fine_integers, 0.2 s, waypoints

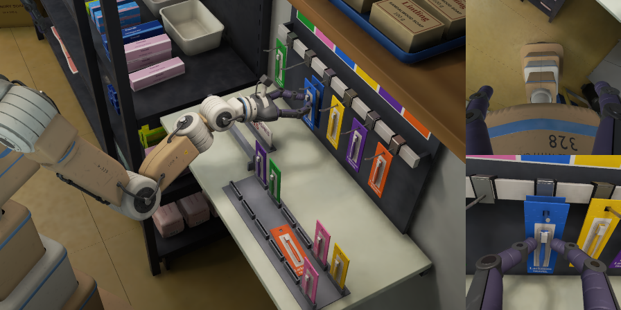R 555 -619 222, 77 -60 -20, -61 -79 2, 15, tips 0 -16 146, 0 16 147. L 283 -26 437, 0 0 -100, 0 -100 0, 126, tips 0 75 146, 0 -74 147. Base. Camera -442 -917 1124, 61 30 -73, 45 -89 1
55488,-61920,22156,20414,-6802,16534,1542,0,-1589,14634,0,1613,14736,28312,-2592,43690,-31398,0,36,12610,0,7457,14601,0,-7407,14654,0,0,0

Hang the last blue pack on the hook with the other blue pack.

55501,-61914,22004,20436,-6801,16512,1940,0,-1889,14634,0,1913,14736,28338,-2593,43678,-31397,0,43,12610,0,7457,14601,0,-7407,14654,-1,-2,-2
